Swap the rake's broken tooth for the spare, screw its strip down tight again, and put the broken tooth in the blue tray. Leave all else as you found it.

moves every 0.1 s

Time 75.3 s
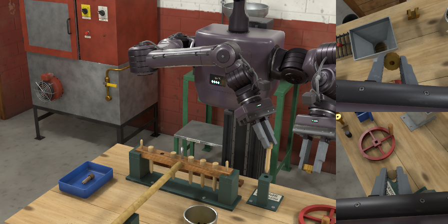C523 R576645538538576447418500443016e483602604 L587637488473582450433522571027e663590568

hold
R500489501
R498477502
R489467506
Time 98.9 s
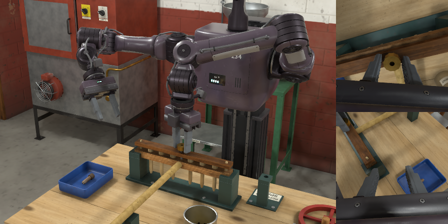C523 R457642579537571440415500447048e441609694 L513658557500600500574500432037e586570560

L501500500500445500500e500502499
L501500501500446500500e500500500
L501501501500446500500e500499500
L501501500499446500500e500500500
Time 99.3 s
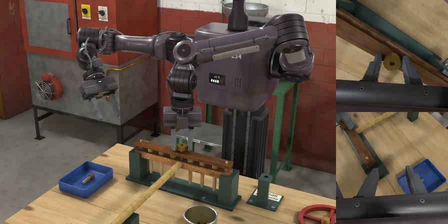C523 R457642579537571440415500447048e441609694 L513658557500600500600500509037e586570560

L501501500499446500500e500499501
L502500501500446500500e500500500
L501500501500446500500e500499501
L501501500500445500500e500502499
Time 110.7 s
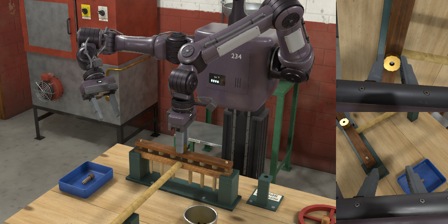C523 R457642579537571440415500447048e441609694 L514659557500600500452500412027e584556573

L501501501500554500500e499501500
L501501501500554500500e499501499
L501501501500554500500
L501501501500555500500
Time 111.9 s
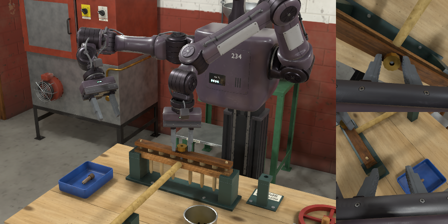C523 R457642579537571440415500447048e441609694 L513659558500600500400500504037e582554578

hold
hold
L502500500500496500500
L502500500500477500500
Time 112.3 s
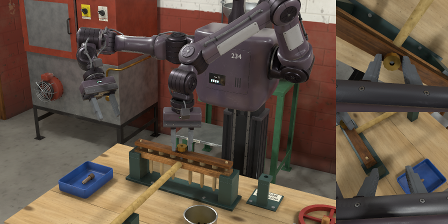C523 R457642579537571440415500447048e441609694 L513659558500600500400500497037e582554577

L501500500500456500500
L501501500500447500500
L501501500500446500500
L501500500499446500500
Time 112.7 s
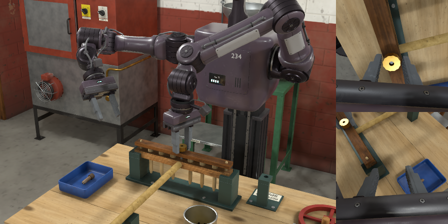C523 R457642579537571440415500447048e441609694 L513659557500600501425501434037e584558571

L502500501499446500500
L502501501500446501500
L501501500500445501500
L501501500500445500500
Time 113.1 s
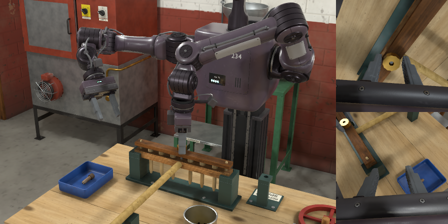C523 R457642579537571440415500447048e441609694 L513659557500600500510500400037e586564565

L501501501500446499500
L501500501500446500500
L501500501500446500500
L502501500500446500500e499508495
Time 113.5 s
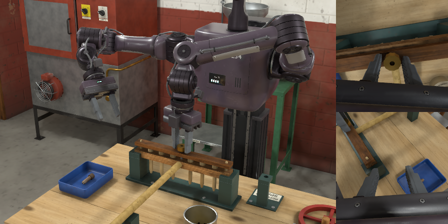C523 R457642579537571440415500447048e441609694 L513659558500600501580500441037e586570560

L501501500499446500500e499501500
L501500501499446500500e499498502
L502500501500446500500e499500500
L502501500500446500500e499499501
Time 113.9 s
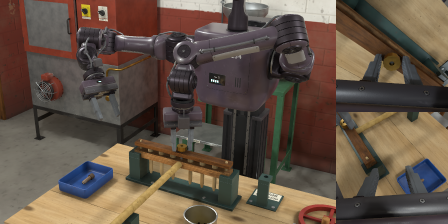C523 R457642579537571440415500447048e441609694 L513659557500600500598500519037e586570559

L501501500500445500500e499502499
L501501501500446500500e499501500
L501500501500446500500e500500500
L501500501500446500500e500500500
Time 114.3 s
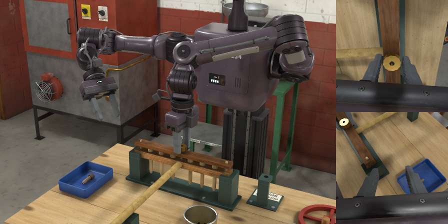C523 R457642579537571440415500447048e441609694 L513659558501600500560500580037e586571560

L501501500500446500500e500499501
L502501500500445500500e500500500
L501500500500445500500e500499501
L501500501500446500500
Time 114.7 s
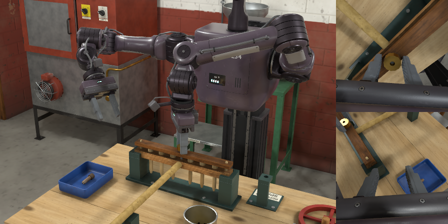C523 R457642579537571440415500447048e441609694 L513659557501600500471500596037e586570560

L501501501499450500500e500507495
L502501500500469500500
L502500500500489500500
hold
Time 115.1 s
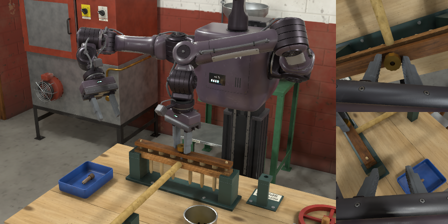C523 R457642579537571440415500447048e441609694 L514659557501600500437500577037e586572558

L501501501500501500463
hold
hold
hold
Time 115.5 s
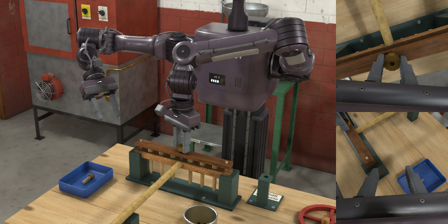C523 R457642579537571440415500447048e441609694 L513659557501600500437500578028e586572558

hold
hold
L501501501500504501500
L501501501500523501500
L501501501500543500500e500490507
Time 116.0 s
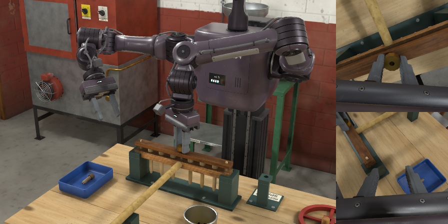C523 R457642579537571440415500447048e441609694 L513659557500600500450500586027e586572559

L501501500500552500500
L501501500500554500500
L501501500500555500500e499487510
L501501500500555500500
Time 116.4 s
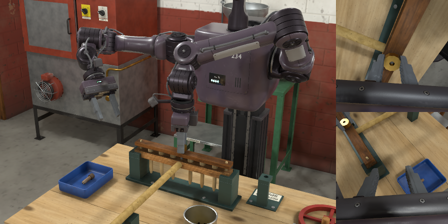C523 R457642580537571440415500447048e441609694 L513659557500600500519500598027e586566563

L501501500500554500500
L501501500500554500500e498487513
L501501500500555500500
L501501500500554500500
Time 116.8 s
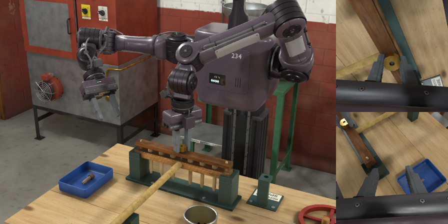C523 R457642579537571440415500447048e441609694 L513659557500600500586500552027e585560568

L501501500500554500500e496488515
L501501500500554500500
L501501500500554500500e497495507
L501501500500555500500e499500500
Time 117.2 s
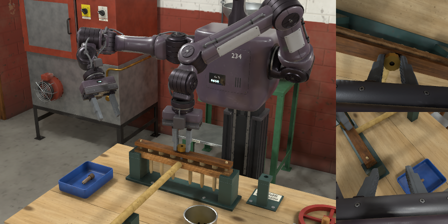C523 R457642580537571440415500447048e441609694 L513659557500600500592500462027e584556573

L501501500500554500500e499503498
L501501500500554500500e499503498
L501501500500555500500e498501500
L501501500500555500500e498500501
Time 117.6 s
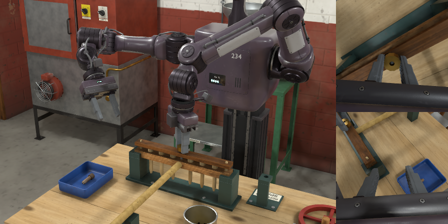C523 R457642579537571440415500447048e441609694 L514659557500600500533500406027e584557573

L501501500500554500500e498501500
L501501500500554500500e498501500
L501501501500554500500e498500501
L501501501500554500500e498500502
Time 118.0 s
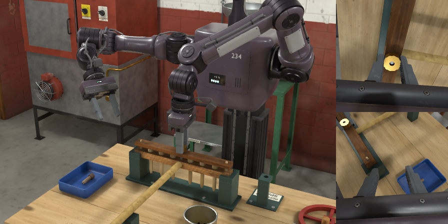C523 R457642579537571440415500447048e441609694 L514659557500600500453500412027e584556573

L501501501500555500500e499501500
L501501501500555500500e499501499
L501501501500554500500e498498503
L501501501500551500500
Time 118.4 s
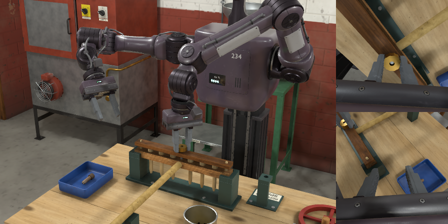C523 R457642579537571440415500447048e441609694 L513659557500600500403500476027e584556574

L501501501500532500500
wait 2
L501501500500500500500
hold
L501501500500500500510
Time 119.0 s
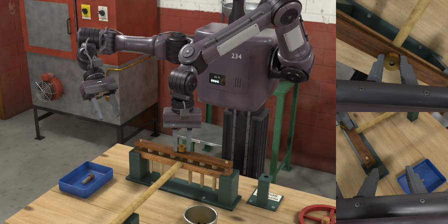C523 R457642580537571440415500447048e441609694 L513659557500600500400500504027e583555576

hold
hold
hold
hold
L502500501
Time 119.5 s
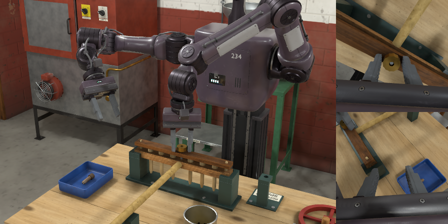C523 R457642579537571440415500447048e441609694 L513659557500600500400500504037e583555576

L502500501500496500500
L501500501500477500500
L501501500500456500500
L501501500499447500500
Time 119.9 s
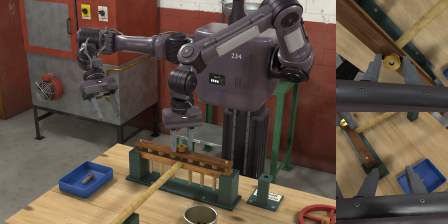C523 R457642580537571440415500447048e441609694 L513659558500600500402501480037e584557573

L502501500499446500500
L502500501500446500500
L501500501500446500500
L501501500500446500500
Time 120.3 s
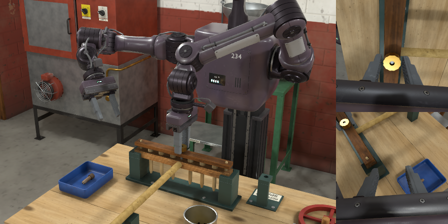C523 R457642579537571440415500447048e441609694 L513659558501600500449501414037e585562567

L501501500500446500500
L501501500499446500500
L501501501499446500500
L502500501500446500500e501511492
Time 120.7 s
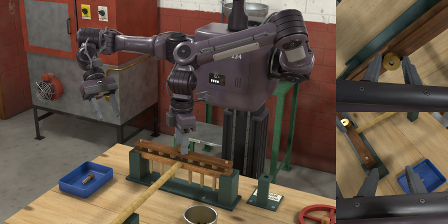C523 R457642579537571440415500447048e441609694 L513659557501600500540500408037e586568561

L502500501500446500500
L501501501499446500500e500504497
L501501500499446500500e500500500
L501501501500446500500e500499500
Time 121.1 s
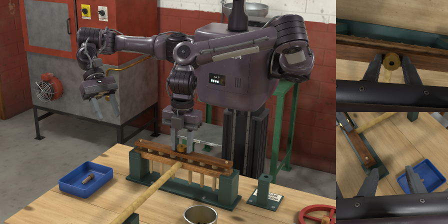C523 R457642579537571440415500447048e441609694 L514659557501600500595499468037e586571560

L501500501500445501500e500501499
L501500500500445500500e500501500
L501501500500446500500e499500501
L501501501500446500500e499500500
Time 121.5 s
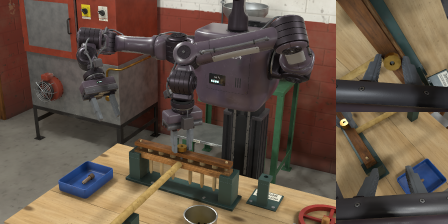C523 R457642579537571440415500447048e441609694 L513659557500600500587500549037e586571559

L502500501500446500500e500498501
L502501500500446500500e500500500
L501501500500449500500e499499501
L501500501500468500500
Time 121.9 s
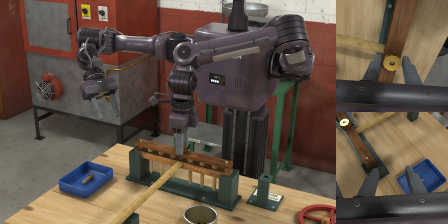C523 R457642579537571440415500447048e441609694 L513659557500600500525500597037e586570560

L501500501
hold
L501501500500500500463
hold
hold
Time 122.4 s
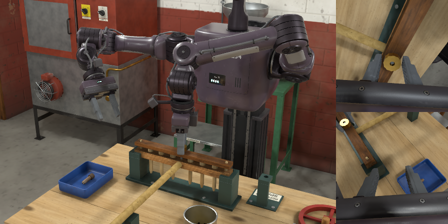C523 R457642579537571440415500447048e441609694 L513659557501600500515500599037e586570560

hold
hold
hold
L501500500500504501500
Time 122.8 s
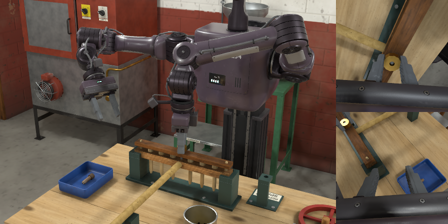C523 R457642579537571440415500447048e441609694 L513659557501600500515500599027e586570560

L501500500500523501500
L501500500500544500500e499489509
L502500501500553500500
L502500501500554500500
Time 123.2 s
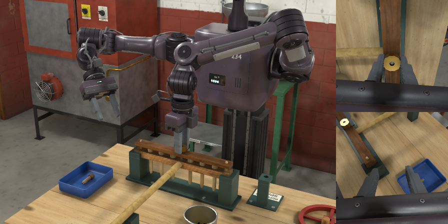C523 R457642580537571440415500447048e441609694 L513659557500600500565500576027e586567562

L501500501500554500500e498486512
L501500500500554500500
L501500500500554500500
L501500501500554500500
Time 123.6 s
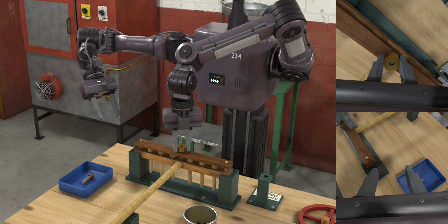C523 R457642579537571440415500447048e441609694 L513659557500600500600500503027e585561567

L501500501500555500500e496487515
L501500501500555500500
L502500500500554500500e498493509
L502500500500554500500e499498503
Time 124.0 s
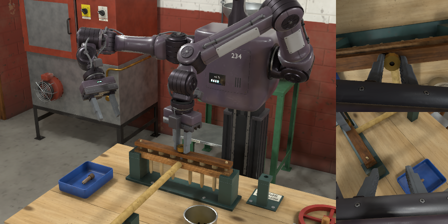C523 R457642579537571440415500447048e441609694 L513659557500600500569500427027e584557573

L501500500500554500500e499499502
L501500501500552500500e499500501
L501500501500544500500e500501499
L501500500500536500500
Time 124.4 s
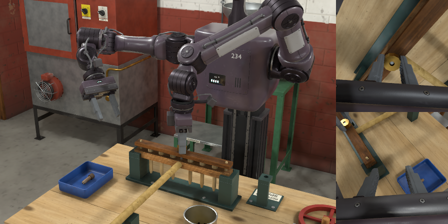C523 R457642579537571440415500447048e441609694 L513659557500600500499500400027e584557573

L501500500500532500500e499499502
L501500500500531500500e500502498
L501500500500531500500
L501500500500531500500e500501498
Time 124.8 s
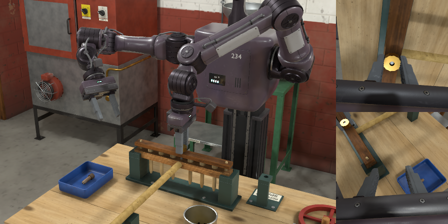C523 R457642579537571440415500447048e441609694 L513659557500600500453500412027e583556574

L501500500500531500500
L501500500500529500500e500499501
L501500500500519500500
L501500500
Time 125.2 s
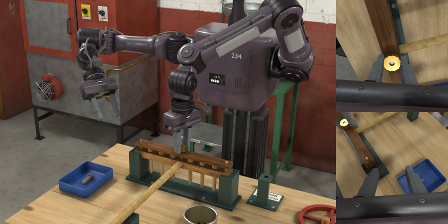C523 R457642580537571440415500447048e441609694 L513659558501600500424500434027e583557573

hold
hold
L501500500500502500523
hold
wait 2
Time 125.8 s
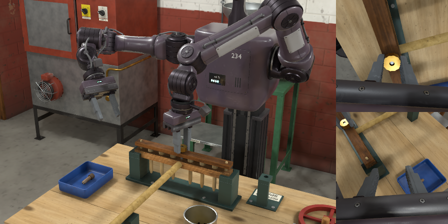C523 R457642579537571440415500447048e441609694 L513659558500600500424500436031e583556573

hold
hold
L502495501
L502485501
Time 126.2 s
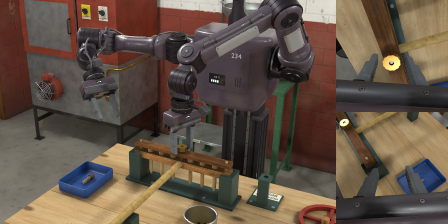C523 R457642579537571440415500447048e441609694 L513659557501600500423501436050e584556574

L507476499498500503500
L515470496494500507500
L524472492491500509500e546488497
L529481490489500511500e554498487
